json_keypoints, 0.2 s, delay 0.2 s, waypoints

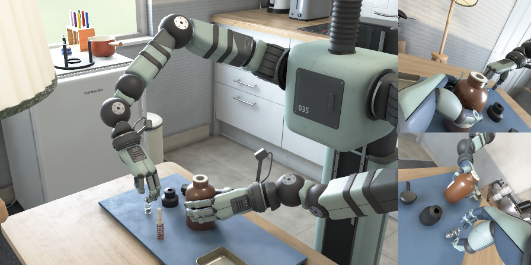R 552 -132 864, -1 1 -100, 0 100 1, 30, tips 13 18 104, 20 62 105, 5 60 105, -8 34 55. L 478 -21 873, 17 -92 -35, -98 -19 0, 60, tips 13 -5 105, 18 -77 105, 4 -78 105, -10 -77 102. Base. Camera 1004 659 1417, -56 -73 -40, -79 61 0
{"right": {"points": [553.4, -133.0, 983.5, 551.8, -156.7, 863.3, 551.9, -106.8, 863.8], "thumb": [12.6, 18.4, 104.1], "index": [20.1, 61.7, 104.9], "middle": [4.8, 60.3, 104.8], "ring": [-8.4, 33.8, 55.2]}, "left": {"points": [457.1, 90.0, 914.7, 438.6, -28.1, 873.2, 517.2, -13.3, 873.1], "thumb": [12.8, -4.9, 104.8], "index": [18.1, -77.4, 105.3], "middle": [3.6, -77.6, 105.2], "ring": [-10.3, -77.3, 102.2]}, "base": [0.0, 0.0, 0.000]}

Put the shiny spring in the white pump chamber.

{"right": {"points": [551.3, -132.6, 969.1, 551.5, -151.5, 848.8, 551.6, -110.8, 849.3], "thumb": [12.6, 22.5, 103.3], "index": [20.1, 56.1, 104.9], "middle": [5.5, 55.0, 104.8], "ring": [-8.4, 33.8, 55.3]}, "left": {"points": [456.9, 89.9, 915.1, 445.8, -26.5, 872.9, 510.1, -14.4, 873.2], "thumb": [14.8, -37.4, 98.5], "index": [17.6, -62.2, 105.3], "middle": [3.9, -66.9, 104.5], "ring": [-10.0, -71.7, 102.0]}, "base": [0.0, -0.1, 0.000]}
